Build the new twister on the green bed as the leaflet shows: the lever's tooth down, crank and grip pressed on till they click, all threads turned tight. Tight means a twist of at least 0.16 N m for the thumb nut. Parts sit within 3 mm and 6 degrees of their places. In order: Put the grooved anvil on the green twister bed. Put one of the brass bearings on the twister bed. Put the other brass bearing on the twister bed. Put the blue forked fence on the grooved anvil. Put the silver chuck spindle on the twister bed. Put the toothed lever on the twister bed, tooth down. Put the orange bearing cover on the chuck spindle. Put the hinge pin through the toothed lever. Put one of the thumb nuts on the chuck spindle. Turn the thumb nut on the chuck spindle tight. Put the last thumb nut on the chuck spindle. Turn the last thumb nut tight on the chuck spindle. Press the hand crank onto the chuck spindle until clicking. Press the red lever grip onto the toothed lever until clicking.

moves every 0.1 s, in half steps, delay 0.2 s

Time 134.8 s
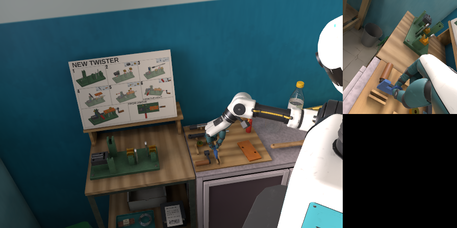C536 R531705471498600499401498486000t515540624i516555625m506544564r491541556l478541551e623653434

R426480464494510508500
R457488479
R484494490
hold
hold
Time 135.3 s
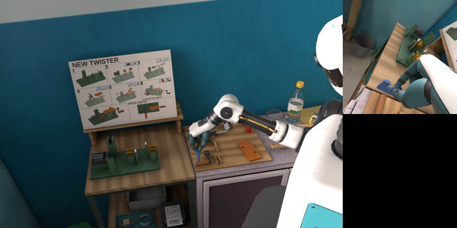C536 R514700463492600494401492494000t515540624i516555625m506545563r490543556l478542551e609667427

hold
hold
R499498496
R499498496
hold
hold
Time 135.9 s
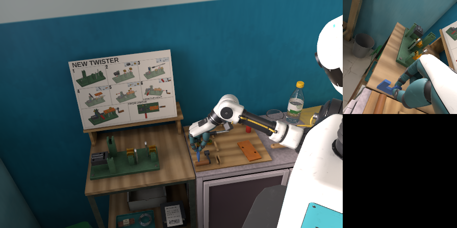C536 R515700463492599494401491494000t515540624i516555625m506545563r490543556l478542551e608667427

B503500503
B511502511
B522504521
B532506531
B538508537
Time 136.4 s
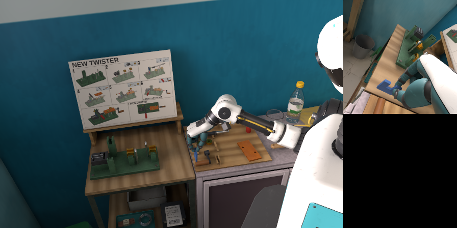C536 R508700463491599494401491491000t515540624i516555625m506545563r490543556l478542551e601667430

B540508540
B538508538
B531506531
B522504521
B510502510
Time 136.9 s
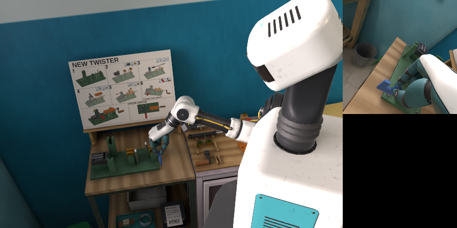C536 R472701461493600493403492479000t515540624i516555625m506545563r490543556l478542551e574667438

hold
hold
hold
hold
hold
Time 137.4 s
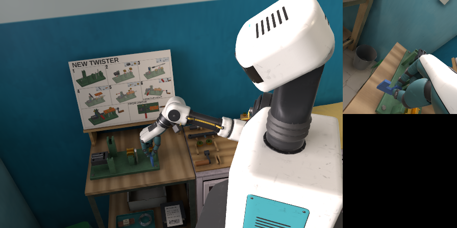C536 R468700459493599493403491476000t515540624i516555625m506545563r490543556l478542551e566667441

hold
hold
hold
hold
R477488501498500501500
